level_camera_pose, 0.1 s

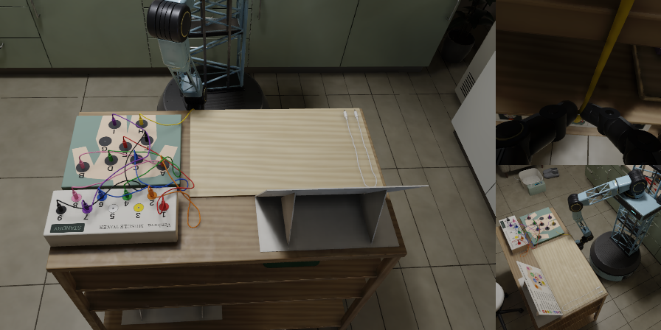R -134 1485 1134, 2 72 -70, -99 -6 -9, 1, tips 0 -13 176, 30 106 172, 0 11 178, -30 107 171. Base. Camera 1970, 5 80 60, 100 -6 0
R466871533502572430401494491001t500500500i500500500m500500500r500500500 B500500500

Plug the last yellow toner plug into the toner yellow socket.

R466870535502572430401494491000t500508496i500502499m500487495r500496502
